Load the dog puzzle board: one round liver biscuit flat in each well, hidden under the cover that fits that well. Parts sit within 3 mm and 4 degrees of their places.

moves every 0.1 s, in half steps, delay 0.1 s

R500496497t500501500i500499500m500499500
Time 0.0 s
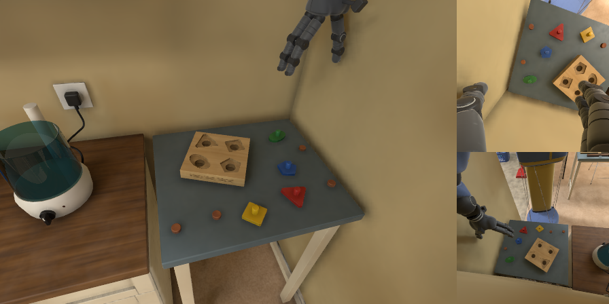C542 R555557406500600499413500451152t500408677i515590678m485590678e518402325

Rt500509500i500491500m500491500
R499494496503500500500t500512500i500488500m500488500
Rt500511500i500489500m500489500
Rt500509499i500490499m500490499
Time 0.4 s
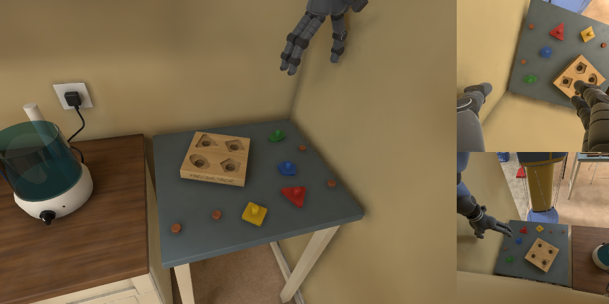C542 R555557406500600500413500451139t500418677i515580679m485580679e518402325

Rt500507500i500489500m500489500
Rt500506500i500489500m500489500
Rt500506500i500489500m500489500
Rt500507500i500489500m500489500
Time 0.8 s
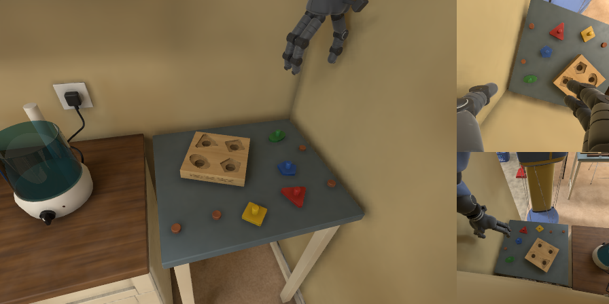C542 R555557405500600500413500451118t500427677i515568678m485568678e518402325

Rt500507500i500489500m500489500
Rt500508500i500489500m500489500
Rt500508500i500489500m500489500
Rt500509500i500488500m500488500
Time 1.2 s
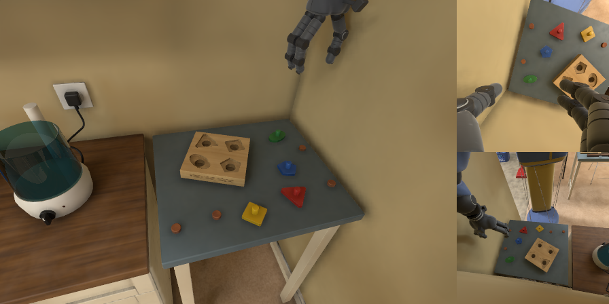C542 R555557405500600500413500451097t500435677i515555678m485555678e518402325

Rt500509500i500488500m500488500
Rt500509500i500488500m500488500
Rt500509500i500488500m500488500
Rt500510500i500488500m500488500
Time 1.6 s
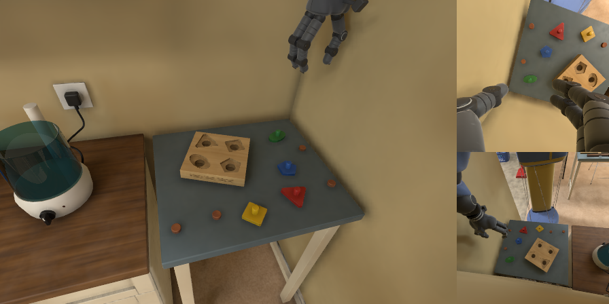C542 R555557405500600500413500451073t500446677i515541678m485541678e518402325

Rt500511500i500488500m500488500
Rt500512500i500494500m500494500
Rt500512500i500495500m500495500
Rt500513500
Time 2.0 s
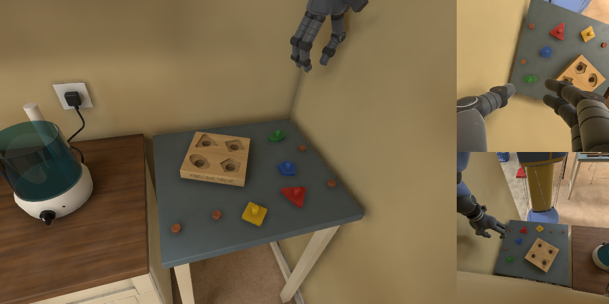C542 R555557405500600500413500451048t500459677i515530678m485530678e518402325

Rt500502499i500497499m500497499
Rt500507498i500493498m500493498
Rt500502500i500499500m500499500 B500500501
Rt500509498i500496499m500496499 B499500506
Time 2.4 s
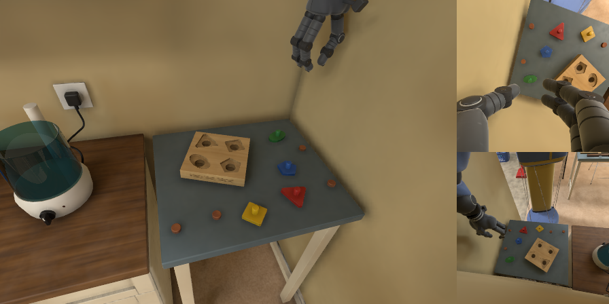C542 R555557405500600500413500451035t500467676i515525677m485525677e518402325

Rt500512497i500494498m500494498 B497499515
Rt500501501i500503501m500503501 B494498525
B492497535
Ri500506502m500506502 B490497543
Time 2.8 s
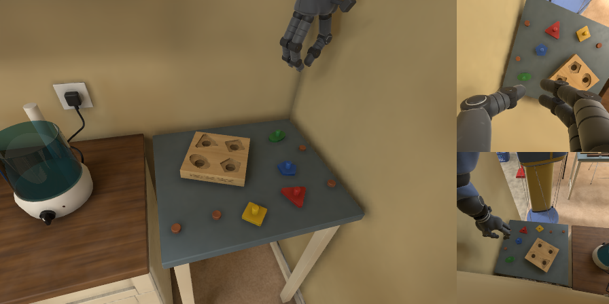C542 R545557403500600500416500446026t500475675i515523677m485523677e514402321

B489496551
B487495559
B485494567
B484494572
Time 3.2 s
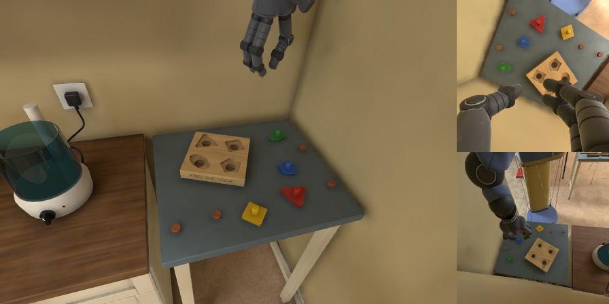C542 R514557391500600500427500431034t500471677i515527678m485527678e498402304

B484494576
B483494579
B482493582
B482493583
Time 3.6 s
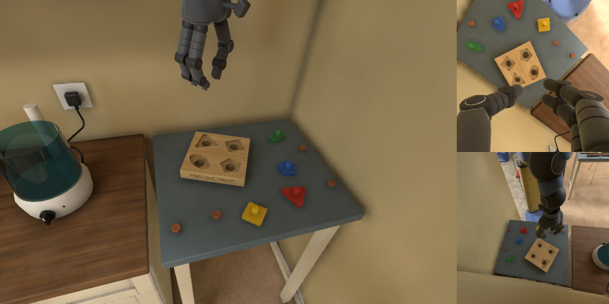C542 R479557368500600500445500416034t500471677i515527678m485527678e483402280

B482493583
B482493581
B483494578
B484494574
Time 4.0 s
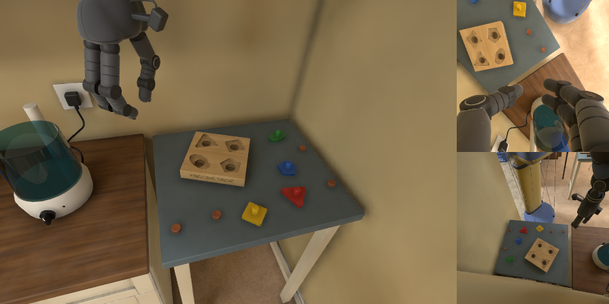C542 R449557337500600500467500406034t500471677i515527678m485527678e475402252

B484494569
B486495564
B488496557
B489496548
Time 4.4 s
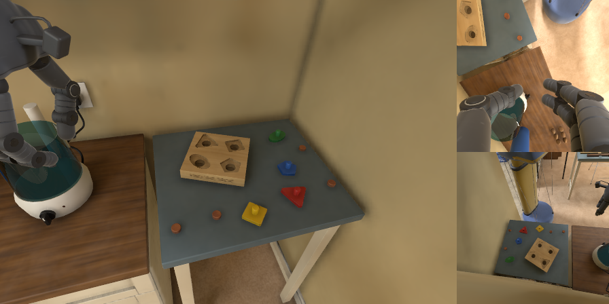C542 R433557310500600500483500401034t500471677i515527678m485527678e473402234

B491497540
B493498531
B495498522
B497499512
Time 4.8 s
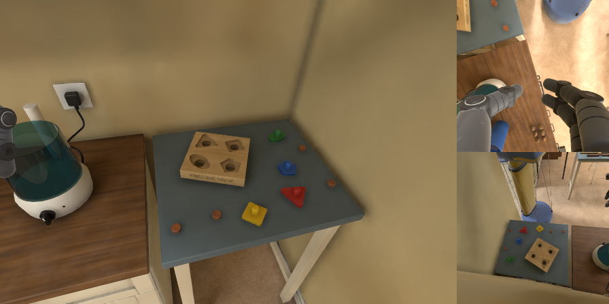C542 R426557292500600500494500400034t500471677i515527678m485527678e473402219

hold
hold
hold
R524502514500492500500
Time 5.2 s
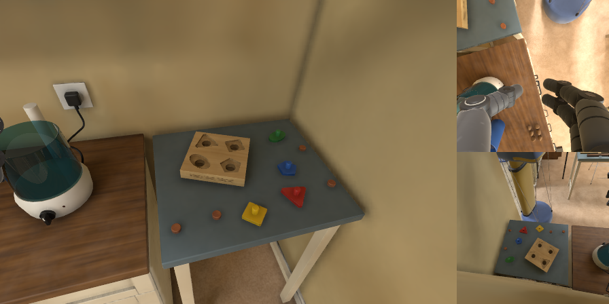C542 R425557290500600500496500400034t500471677i515527678m485527678e474402216

R548508531500482500500
R569522548500474500500
R577536554500470500500
R579552555500468500500
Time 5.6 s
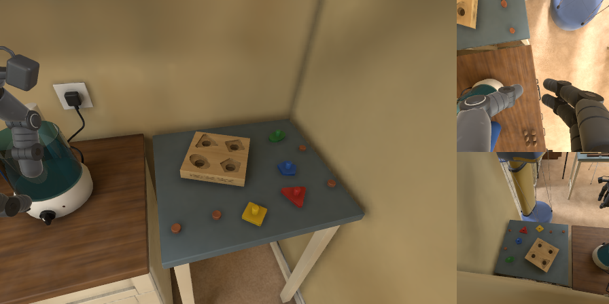C542 R435561298500600500510500401034t500471677i515527678m485527678e472404218

R573564552501468499500e459550549
R569572548501470499500
R563576545503472500500
R559580540501474501500
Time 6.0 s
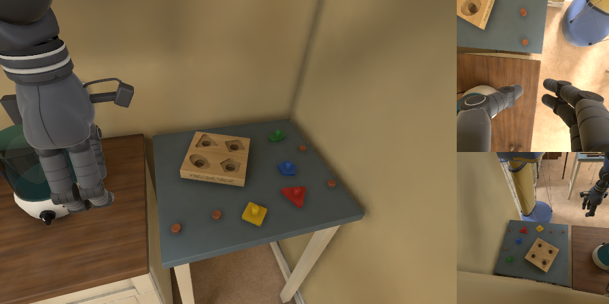C542 R452578311500600500535500406034t500471677i515527678m485527678e462417230

R555584536500472500500
R552590536501472499500e461584558
R547592533503474500500
R543594528501474501500
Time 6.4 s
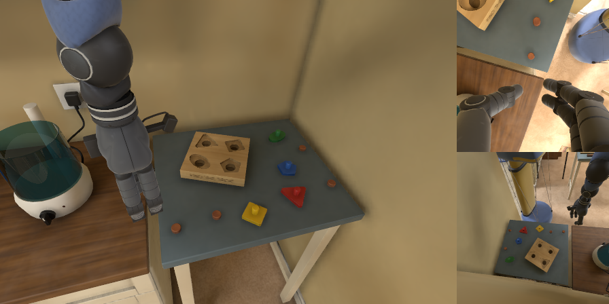C542 R461595318501600500551499414034t500471677i515527678m485527678e455429239

R539596524501474501500
R533596521501474501500
R528590518501476501500
R519574512501480501500e487596512
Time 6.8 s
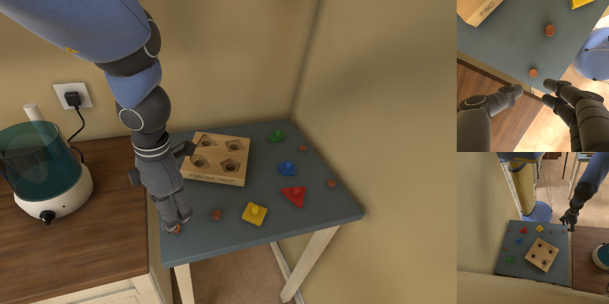C542 R469618324500600499568499427034t500471677i515527678m485527678e448455250

R514554506501484501500e492590491
R508528500e496560490
R504506499
hold
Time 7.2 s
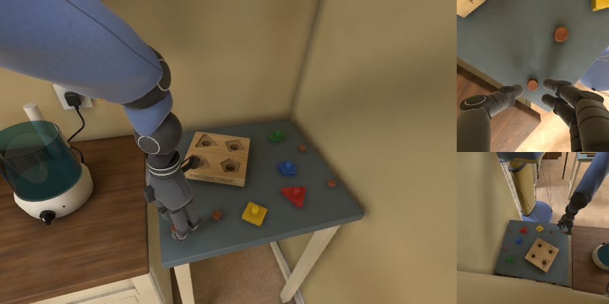C542 R471626325500600500573500432034t500471677i515527678m485527678e447466248

hold
hold
R501498499
R500498497
R500498497
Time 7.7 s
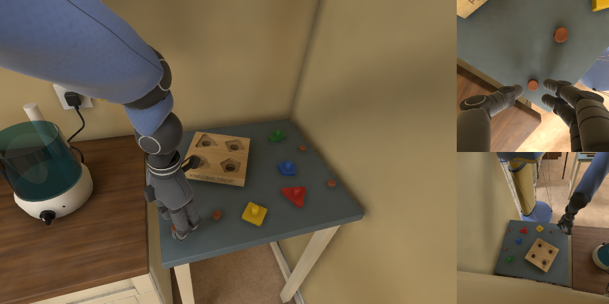C542 R471626326500600500573500432034t500471677i515527678m485527678e447466248

hold
hold
R503510500t500505500i500495500m500495500
R504524502t500506500
R504528502t500506500i500494500m500494500
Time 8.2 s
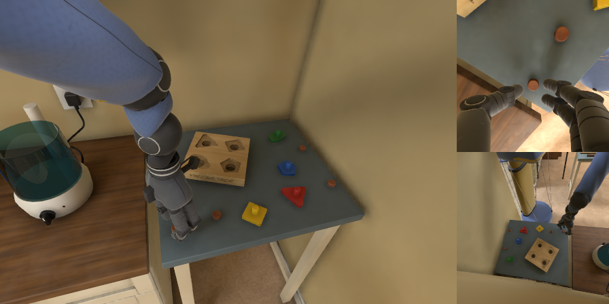C542 R471628326500600500573500432030t500473677i515525678m485525678e447469249

R500520500t500506500i500494500m500494500
R501508499t500506500i500494500m500494500
Rt500506500i500495500m500495500
Rt500506500i500494500m500494500
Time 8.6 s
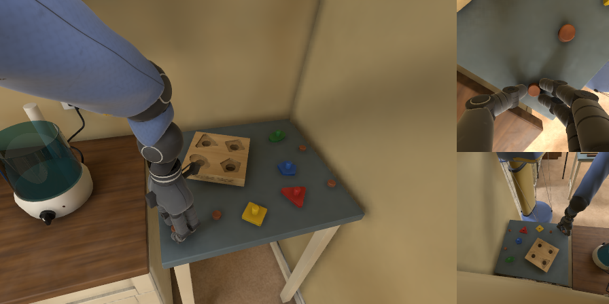C542 R471632326500600500573500432017t500479677i515519678m485519678e447471249

Rt500502500i500494500m500498500
Rt500503498i500498499m500498499
Rt500506497i500497498m500496498
Ri500498498
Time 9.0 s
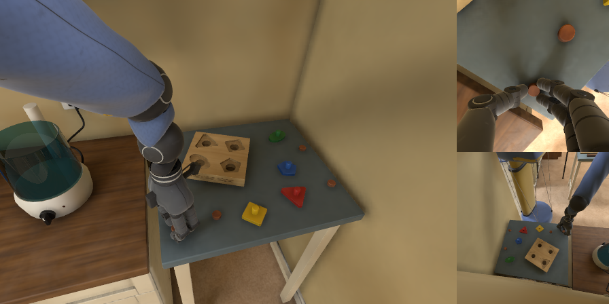C542 R471632326499600500573501432014t500480677i515516678m485517678e447471249

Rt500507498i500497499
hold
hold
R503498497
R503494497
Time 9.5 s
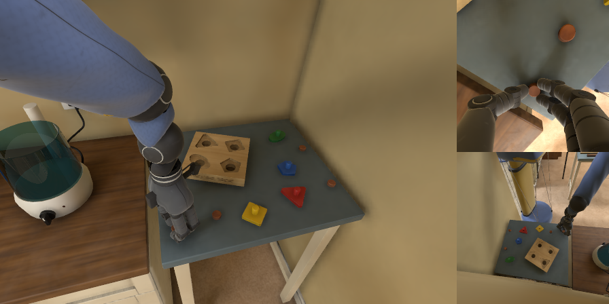C542 R471632326499600500573501432013t500481677i515517678m485517678e447471249

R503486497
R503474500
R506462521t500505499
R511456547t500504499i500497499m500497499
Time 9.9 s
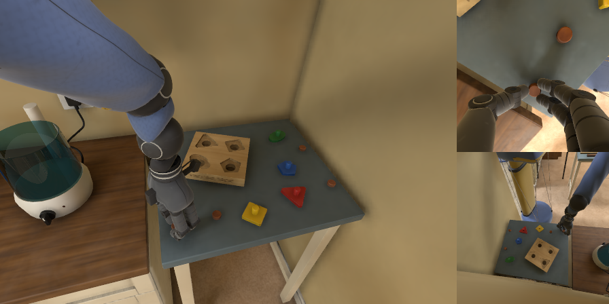C542 R471627328500600500573500432010t500483676i515516678m485516678e447468250

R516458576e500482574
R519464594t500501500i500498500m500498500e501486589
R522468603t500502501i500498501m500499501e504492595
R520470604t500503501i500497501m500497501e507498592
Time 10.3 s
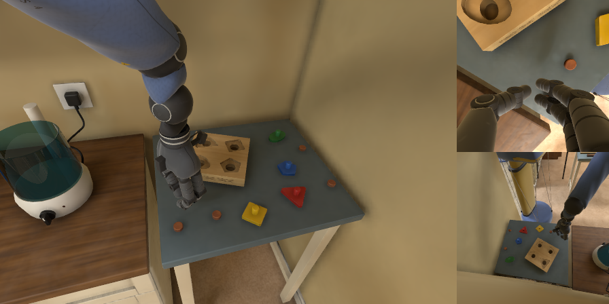C542 R474620347500600500573500432004t500486676i515513678m485513677e447464266

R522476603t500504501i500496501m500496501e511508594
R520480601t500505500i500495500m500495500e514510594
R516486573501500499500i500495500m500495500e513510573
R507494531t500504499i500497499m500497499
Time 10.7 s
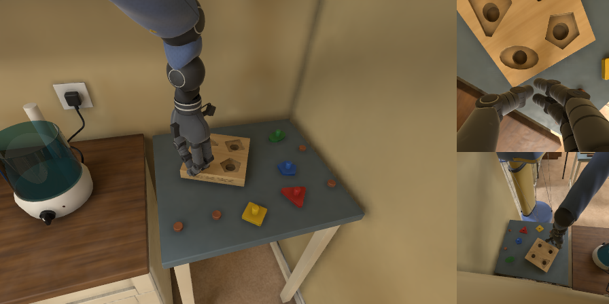C542 R478616366500600500573500432000t500491677i515509678m485510678e449465281

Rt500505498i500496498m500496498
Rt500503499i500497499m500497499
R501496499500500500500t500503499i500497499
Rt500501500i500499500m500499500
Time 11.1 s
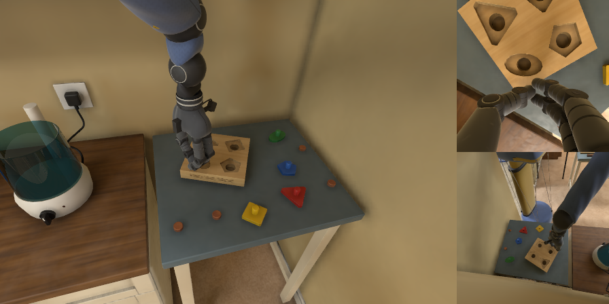C542 R478616368501600500573500432000t500493676i515507678m485507678e450465284

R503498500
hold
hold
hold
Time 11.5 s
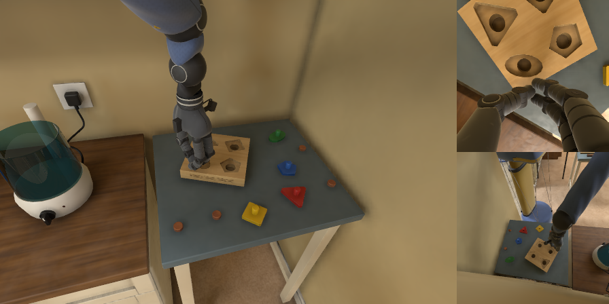C542 R478617368501600500573499432000t500493677i515507678m485507678e450465285

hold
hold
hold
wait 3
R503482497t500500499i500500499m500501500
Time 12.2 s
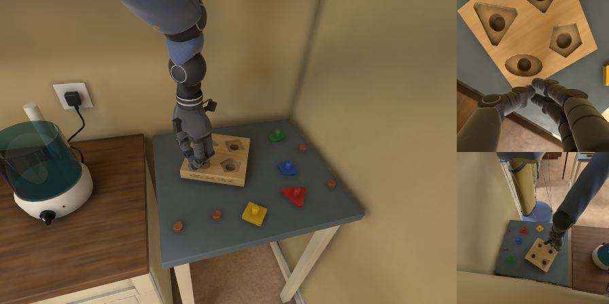C542 R478616368501600500573499432000t500493677i515507678m485507678e450465285

R502470493501500501500t500492500i500507500m500507500
R497470470t500483500i500516500m500516500
R494482440t500480500i500519500m500519500
R489498412t500485500i500515500
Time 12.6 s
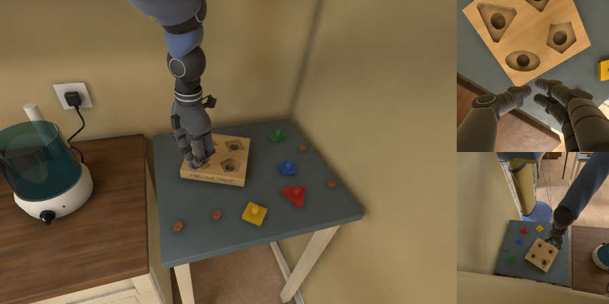C542 R477612362500600500573500432018t500479677i515519678m485519678e449461278

R485514396e490504419
R484526392e493510422
R485532396
R489538406
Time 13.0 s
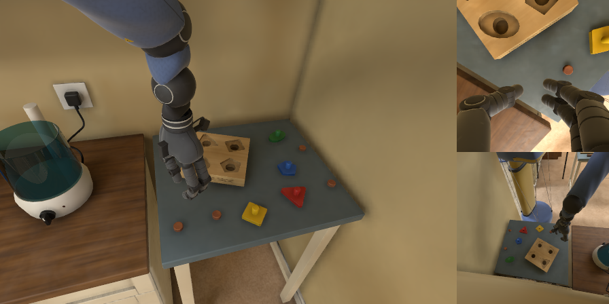C542 R474617340500600500573500432033t500471676i515527678m485527678e447461259

R490542419
R494540443
R496534466
R501520483
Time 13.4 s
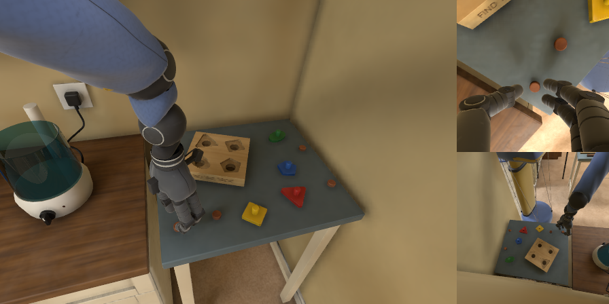C542 R472625328500600501573500432033t500471676i515527678m485527678e447466249

hold
hold
hold
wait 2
R501496499
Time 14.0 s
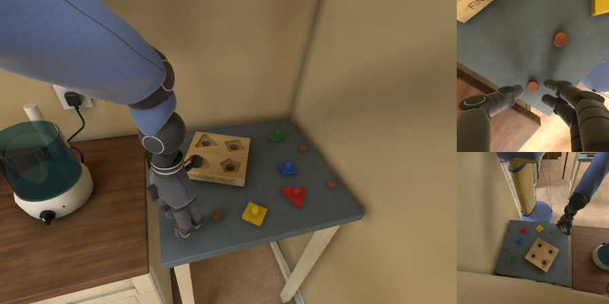C542 R472627327500600500573500432033t500471676i515527678m485527678e447468248

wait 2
R503508500t500504500i500497500m500496500
R501520501t500505500i500496500
R500524500m500496500
R501518499t500505500i500496500m500496500
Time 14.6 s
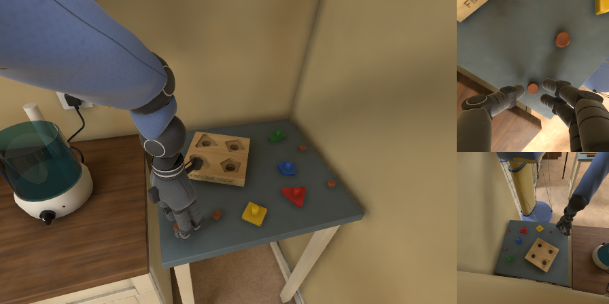C542 R472631327500600500573500432026t500476676i515524678m485524678e447471249

R503510497t500505500i500496500m500496500
Ri500496500m500496500
Rt500504500i500496500m500496500
Rt500505500i500496500m500496500
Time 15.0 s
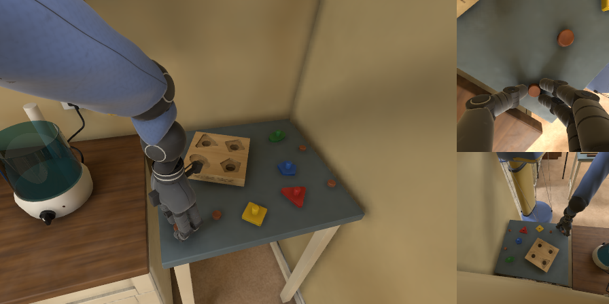C542 R472632327500600500573500432018t500480676i515520678m485520678e447473249

Ri500496500m500496500
Rt500499500i500496500m500501500
Rt500499500i500496500m500501500
Rt500503499i500499500m500498500
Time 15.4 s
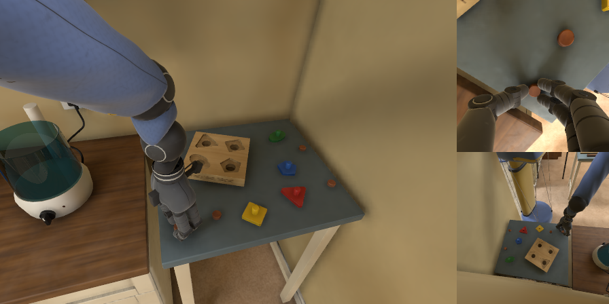C542 R472632327500600500573500432014t500481677i515517678m485519678e447472249

Rt500506498i500499499m500496499
hold
hold
R501496499i500498499
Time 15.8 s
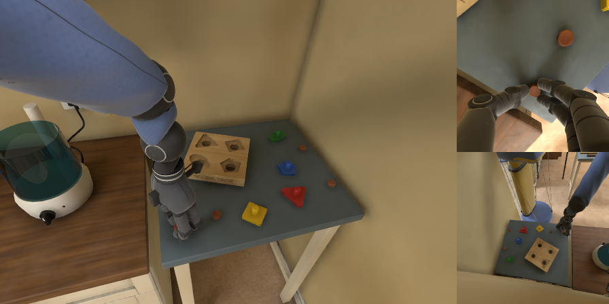C542 R472632327500600500573500432013t500482676i515517678m485518678e447473249

R501492499
R503482497e500488508
R504472502
R506464521
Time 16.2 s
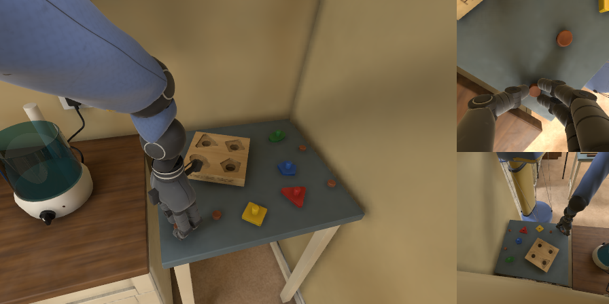C542 R472629328500600500573500432013t500482676i515517678m485518678e447470249

R510458546
R513458573
R517462591
R520468601e505490599
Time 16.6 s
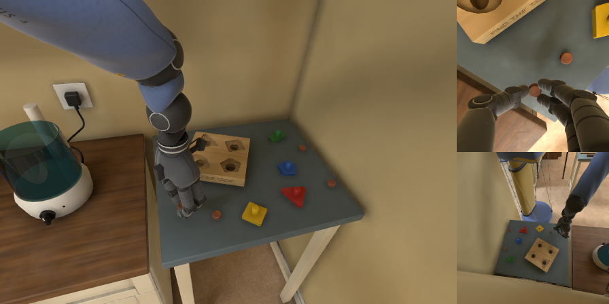C542 R474622339500600500573500432013t500482676i515517678m485518678e447466257

R520472601
R519476603
R520480598
R518486593
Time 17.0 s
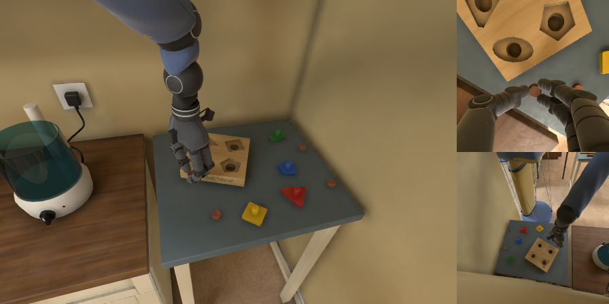C542 R477617362500600500573500432013t500482676i515517678m485518678e448465276

R517496583
R512508560
R509516539
R505510517
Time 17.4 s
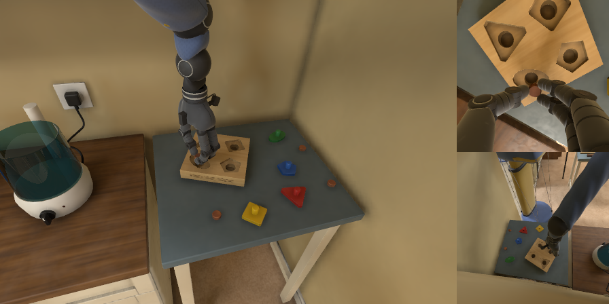C542 R480618377500600500573499432013t500482676i515517678m485518678e451468292

hold
hold
hold
R500504500
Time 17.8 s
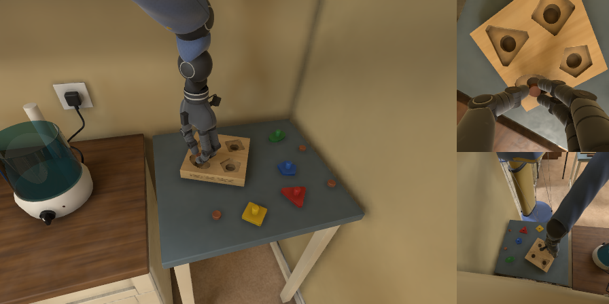C542 R480619379500600500573500432013t500482676i515517678m485518678e452469294

R500512503
R501514501
R501510499e504510513
R500506497
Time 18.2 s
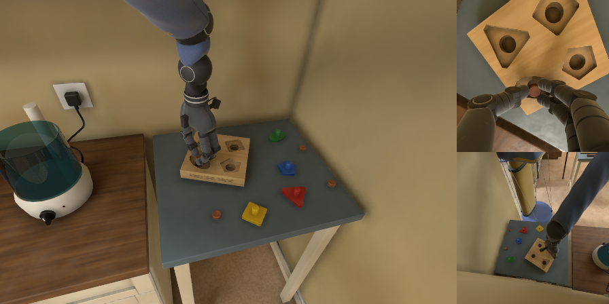C542 R480622380500600500573500432013t500482676i515517678m485518678e452471295

R503502497
R503500497
hold
hold
